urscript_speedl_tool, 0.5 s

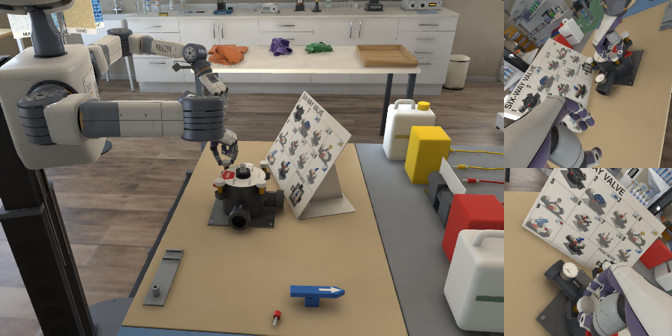R -97 595 1163, -1 100 0, 99 1 13, 11, tips 12 29 124, 17 65 125, 6 44 64, -10 41 57, -22 41 52. L -151 528 1427, 0 100 0, -72 0 70, 35, tips 15 -22 124, 23 -71 125, 7 -72 125, -10 -40 66, -21 -40 59. Base. Camera 1552, -1 47 88, 100 2 0

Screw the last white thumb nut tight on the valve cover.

speedl(in_tool([-0.001, 0.001, 0.000, 0.00, 0.00, 0.69]), a=5) # right
rq_move(255) # right
set_thumb([0.004, 0.001, 0.001]) # right
set_index([0.000, 0.000, 0.000]) # right
set_middle([0.000, 0.002, -0.001]) # right
set_ring([0.000, 0.002, -0.002]) # right
set_little([-0.001, 0.002, -0.002]) # right
speedl(in_tool([0.000, 0.000, 0.000, 0.00, 0.00, 0.00]), a=5) # left
rq_move(163) # left
set_thumb([0.000, 0.000, 0.000]) # left
set_index([0.000, 0.000, 0.000]) # left
set_middle([0.000, 0.000, 0.000]) # left
set_ring([0.000, 0.000, 0.000]) # left
set_little([0.000, 0.000, 0.000]) # left
set_base([0.000, 0.000, 0.000])
